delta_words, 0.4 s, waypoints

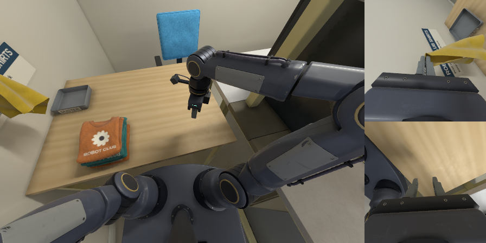R 56 423 315, 0 100 0, 26 0 97, 38. L -572 123 280, -63 45 63, 31 90 -32, 2. Base. Head -5 58. Camera 585, 0 85 53, 100 0 0

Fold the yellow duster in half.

R right 0 L right 1 up 13 away 6 tipaway 2 tipleft 2 close 2 B500500500
